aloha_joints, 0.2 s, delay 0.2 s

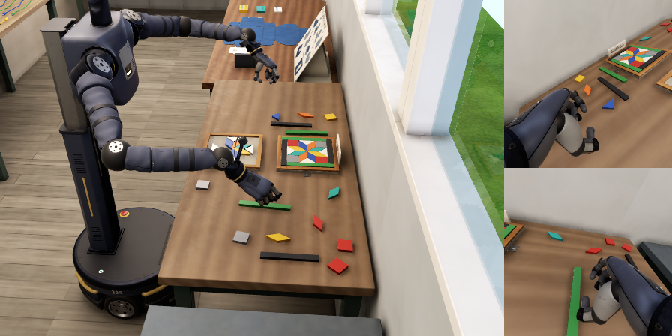R joints 43 57 -48 78 55 -43 49, 652 -414 52, 18 32 -93, 91 -40 4, 22, tips 17 21 106, 17 72 107, 6 44 74, -10 40 66, -21 39 60. L joints 57 58 -59 82 89 -50 5, 621 301 113, -5 -33 -94, -96 26 -4, 19, tips 17 -23 106, 17 -70 108, 6 -44 74, -10 -40 66, -22 -39 59. Torso joints 732. Base. Camera 689 -1705 1095, -5 81 -58, 100 6 0
[0.996, 1.006, -1.027, 1.437, 1.559, -0.865, 0.083, 0.20, 0.017, -0.023, 0.106, 0.017, -0.070, 0.108, 0.006, -0.044, 0.074, -0.010, -0.040, 0.066, -0.022, -0.039, 0.059, 0.755, 0.997, -0.837, 1.354, 0.967, -0.746, 0.847, 0.23, 0.017, 0.021, 0.106, 0.017, 0.072, 0.107, 0.006, 0.044, 0.074, -0.010, 0.040, 0.066, -0.021, 0.039, 0.060, 0.732, 0.000, 0.000, 0.000]

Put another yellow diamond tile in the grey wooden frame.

[0.996, 1.006, -1.027, 1.435, 1.559, -0.865, 0.082, 0.20, 0.017, -0.023, 0.107, 0.017, -0.070, 0.108, 0.006, -0.044, 0.074, -0.010, -0.040, 0.066, -0.021, -0.039, 0.059, 0.806, 0.867, -0.783, 1.142, 0.566, -0.925, 1.339, 0.23, 0.016, 0.021, 0.106, 0.017, 0.072, 0.107, 0.006, 0.044, 0.074, -0.010, 0.040, 0.065, -0.021, 0.039, 0.060, 0.732, 0.000, 0.000, 0.000]
